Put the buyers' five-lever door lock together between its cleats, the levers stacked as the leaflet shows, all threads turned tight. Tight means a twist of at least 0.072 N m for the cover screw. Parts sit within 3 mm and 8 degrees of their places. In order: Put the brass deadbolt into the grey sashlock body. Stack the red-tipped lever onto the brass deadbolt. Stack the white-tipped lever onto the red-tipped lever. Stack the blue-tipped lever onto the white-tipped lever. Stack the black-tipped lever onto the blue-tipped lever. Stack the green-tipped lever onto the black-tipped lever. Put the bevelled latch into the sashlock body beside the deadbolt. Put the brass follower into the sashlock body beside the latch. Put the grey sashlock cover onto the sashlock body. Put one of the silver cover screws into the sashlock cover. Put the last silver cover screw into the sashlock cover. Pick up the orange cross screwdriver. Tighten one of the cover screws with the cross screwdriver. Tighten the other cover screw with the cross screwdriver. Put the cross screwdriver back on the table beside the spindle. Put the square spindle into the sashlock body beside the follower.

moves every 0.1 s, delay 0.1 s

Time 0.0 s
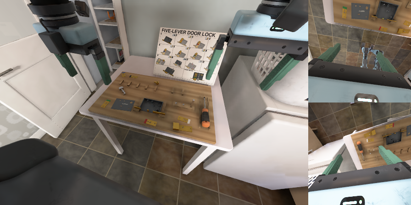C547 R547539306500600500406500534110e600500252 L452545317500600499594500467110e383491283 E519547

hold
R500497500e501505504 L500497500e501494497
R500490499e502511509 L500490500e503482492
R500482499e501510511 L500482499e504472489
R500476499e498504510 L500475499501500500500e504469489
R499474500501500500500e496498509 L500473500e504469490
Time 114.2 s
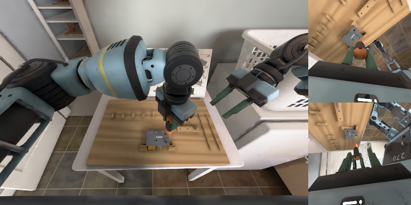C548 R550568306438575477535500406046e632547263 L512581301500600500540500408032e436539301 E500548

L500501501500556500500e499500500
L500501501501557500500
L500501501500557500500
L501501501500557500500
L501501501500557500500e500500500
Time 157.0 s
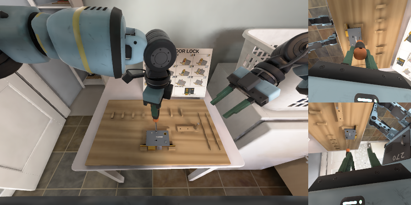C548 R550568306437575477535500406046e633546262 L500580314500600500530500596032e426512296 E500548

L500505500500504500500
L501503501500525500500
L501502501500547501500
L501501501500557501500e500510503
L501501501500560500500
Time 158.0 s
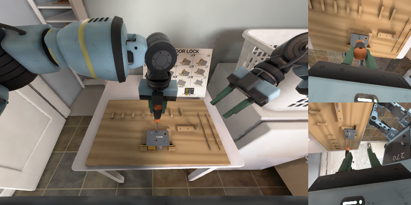C548 R550568306438575477535500406046e633546262 L501581314500600500598500482032e426520298 E500548

L501501500500560501500e502508502
L501501500501560501500
L500501500501560500500e500505501
L500501500501560500500
L500501500501560500500
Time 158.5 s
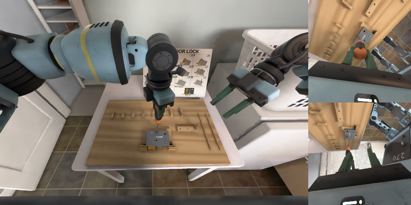C548 R550568306437575477535500406046e633546262 L502581314500600499516499401032e426525299 E500548

L500501499501559500500e500505501
L500501499501559500500
L500501499501560500500
L499501500501560500500e500506501
L499501500501560500500
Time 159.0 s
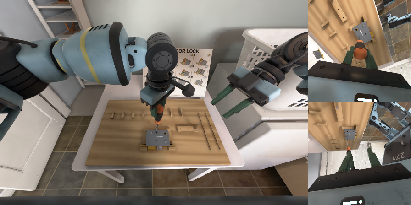C548 R550567306437575477535500406046e633546262 L502581313500600499426499433032e426528300 E500548

L499501500500560500500e497504500
L499501500500560500500
L499501500500556500500
L499501500500535500500e498502500
hold
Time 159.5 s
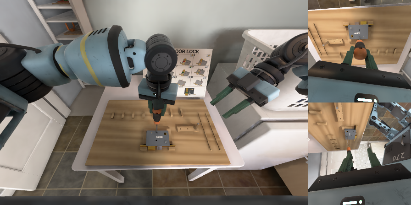C548 R550568306438575477535500406046e633546262 L501581313500600500407500535032e425531300 E500548

L500501500500502500500
hold
hold
L500498499500494500500
L500495499500486500500
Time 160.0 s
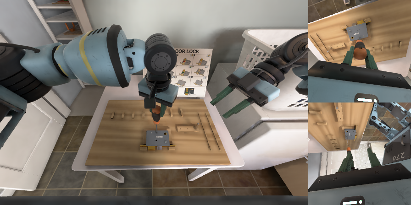C548 R550568306437575477535500406046e633546262 L501581313500600500411500545032e425531300 E500548

L501494499500469499500
L502497499500452499500e500492499
L502499500500443500500
L502499500499441500500
L502499501500442500500e501493499
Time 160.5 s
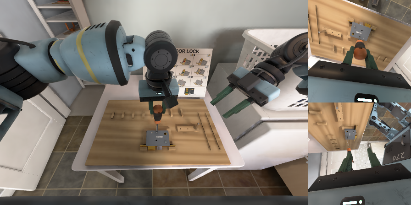C548 R550568306438575477535500406046e633546262 L502580312500600500402500482032e425528300 E500548

L501500501500442500500
L501500502500441500500
L501500502499441500500e501494500
L501499502500442500500
L500499502500442500500e500491498
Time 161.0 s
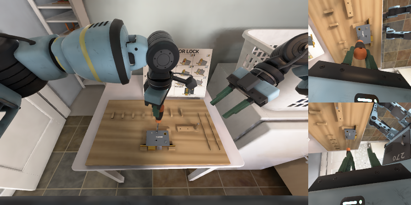C548 R550568306438575477535500406046e633546262 L502580313500600500471500404032e426526299 E500548

L499501502500441499500
L499500502500441499500
L499499501500442500500e501491498
L499499501499442500500
L499499501500441499500e498489497
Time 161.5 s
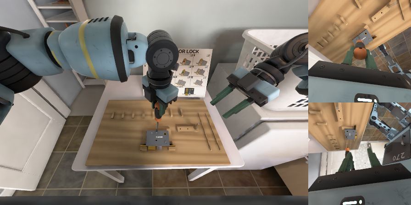C548 R550568306438575477535500406046e633546262 L502580314500600500579500438032e427520298 E500548

L497500501500441500500
L497500500500441500500
L498500499500442500500e500490497
L499499499500442499500
L499499499500441499500e500488496
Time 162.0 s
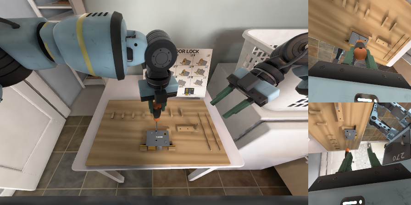C548 R550568306437575477535500406046e633546262 L501580314500600500591500542032e426515297 E500548

L498500498500441500500
L499500498500446500500e502488496
L500501499500466499500
L500502500500487500500
L499505500
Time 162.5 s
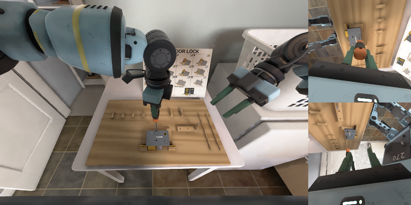C548 R550568306437575477535500406046e633546262 L500580314500600500530500595032e426511295 E500548

L500505500500504500500
L501504500500525500500
L501504501500547500500e499512504
L501504502499558500500e500512504
L501504501499560500500e499513504
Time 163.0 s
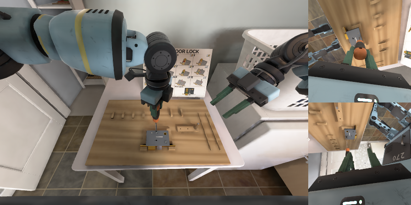C548 R550568306438575477535500406046e633546262 L501581314500600501567500574032e426514297 E500548

L501504500500560500500e499513504
L501504500500560500500e500513504
L501504500500560501500e500511503
L501504500500561501500e501511503
L501504500500561501500e500512503
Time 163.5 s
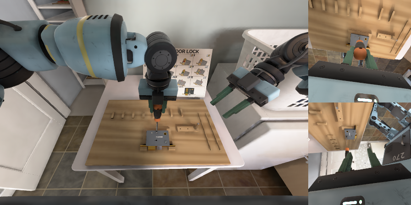C548 R550568306438575477535500406046e633546262 L501581314501600501599499484032e426518298 E500548

L500504500500558501500e502511503
L500504500500549501500e501508502
L500504499500540501500e501505501
L500504499500535501500
L500504499500534501500
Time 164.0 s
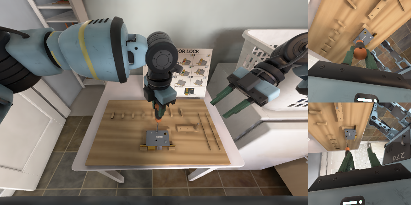C548 R550567306438575477535500406046e633546262 L502580314501600500538500408032e426522299 E500548

L499504499500533501500
L499504499499531501500
L499504500499520500500
hold
hold
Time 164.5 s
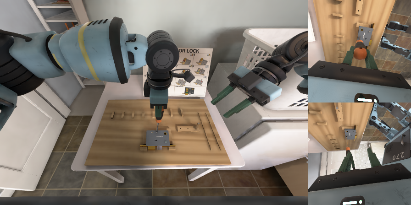C548 R550567306438575477535500406046e633546262 L502580313500600500493500400032e426524299 E500548

hold
L500498500
L500493500500499500500e502493499
L500492500500491500500e500490498
L499495500500480500500
L499499500499467500500
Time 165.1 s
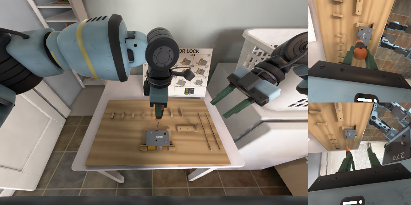C548 R550568306437575477535500406046e633546262 L502579313500600500497500400032e426523299 E500548

L499499500500457500500
L499500500500452500500e499492498
L499500500500449500500
L499499500500448500500
L499500500500449499500e500492498
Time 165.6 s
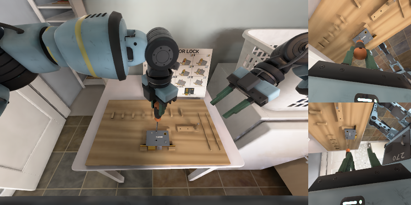C548 R550568306437575477535500406046e633546262 L501579313500600500569500428032e426520298 E500548

L499500500500449499500
L499499500500448500500e500490497
L499500500500448500500
L499500501500449500500e500491497
L499500500500449499500
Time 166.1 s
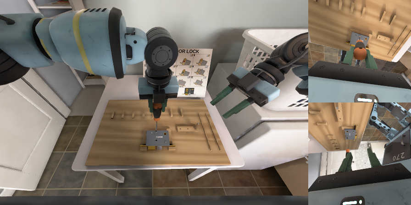C548 R550568306438575477535500406046e633546262 L501578313500600500599500515032e426515297 E500548

L499499500500449499500e501488496
L499499500500451499500
L499500500500455500500
L499501500499465500500
L500500500500477500500e502492497
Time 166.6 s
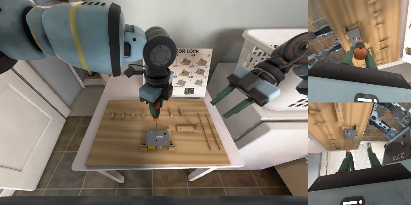C548 R550568306437575477535500406046e633546262 L500578314500600500548500588032e426510295 E500548

L500499500500488500500
hold
hold
hold
L500502500
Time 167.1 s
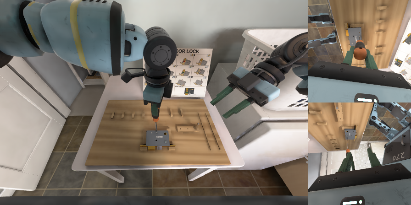C548 R550568306438575477535500406046e633546262 L500578313500600500528500596032e427508294 E500548

L501504500
L500505500
L500505500
L500505500
L500505500
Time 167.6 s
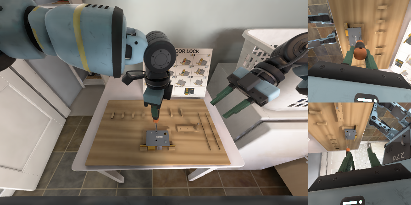C548 R550568306438575477535500406046e633546262 L500581314500600500528500596032e427509295 E500548

hold
hold
L500502501500520500500
L500502501500541500500
L501502501501549500500e498509503
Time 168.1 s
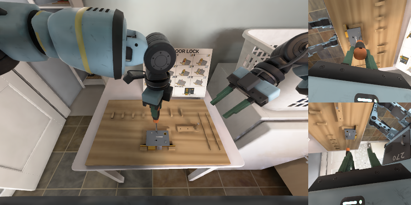C548 R550568306437575477535500406046e633546262 L501581314500600500554500584032e426512296 E500548

L501502501501550501500
L501501501500550501500
L501501501500550500500e500509503
L501501500500550500500
L501501500500548500500
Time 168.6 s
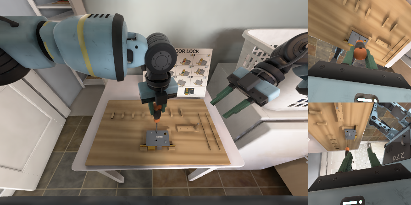C548 R550568306437575477535500406046e633546262 L501581314500600500599500517032e426516297 E500548

L501501500500543500500
L501501500500537500500e500504501
L501501500501534500500
L501501500501534500500
L501501499500535500500
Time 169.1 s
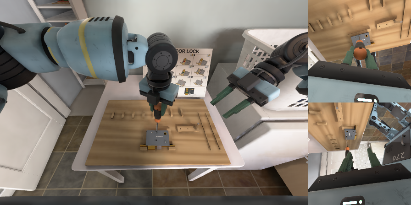C548 R550568306438575477535500406046e633546262 L502581314500600500585500448032e426519298 E500548

L500501500500532500500
L500501500500521500500
hold
hold
hold
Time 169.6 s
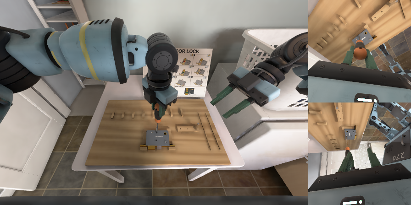C548 R550568306438575477535500406046e633546262 L502581314500600500562500422032e426522299 E500548

L500501500500499500500
L500500501500495500500
L500500501500493500500e501495499
L501499501500492500500
hold
hold
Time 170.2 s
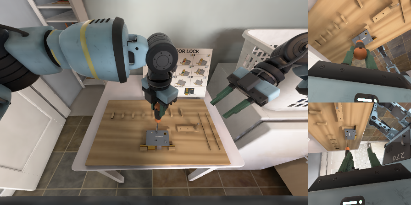C548 R550568306437575477535500406046e633546262 L502581314500600499569500427032e426521298 E500548

L501493500501500499500
L503488499502501497500
L513493494504505490500
L525501488508510483500
L536507483513514476500
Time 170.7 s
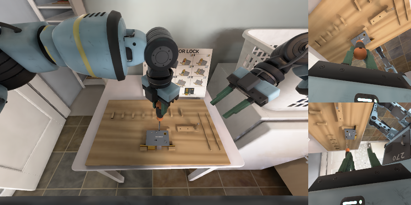C548 R550568306437575477535500406046e632546262 L504578313507600503567498426032e425520298 E500548

R499501500 L543508479516516471500
R496505498 L544508477518516470500
R491511497 L541506478519515472500
R487516495 L532504482516512478500e496527502
R484519494 L523502487511508484500e500521501
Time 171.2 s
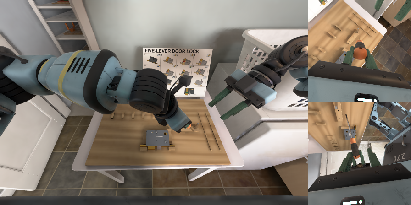C548 R548570305438575477535500406046e632547263 L526582303556580522542496409032e419533299 E500548

R483520494 L512501493506504492500e500513501
R483520494
R484521494
R484519494 L500499500500500499500
R486517494
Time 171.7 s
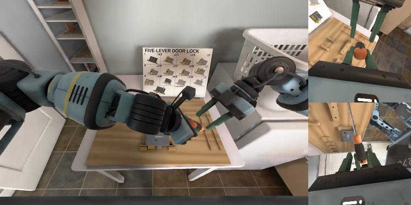C548 R539580302438575477535500406046e630551265 L532582299568569525535500406032e419538299 E500548

R489513496500500500474
R494508498
hold
R500500500 L501500500
hold
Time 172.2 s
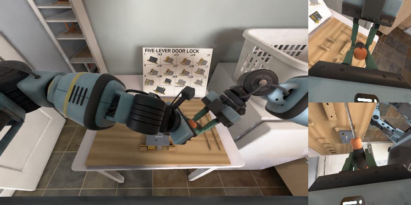C548 R534586300438575477535500406032e629554266 L532582299568568525535500406032e419539299 E500548

hold
L500500500500500500514
hold
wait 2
L499499500
L494494498
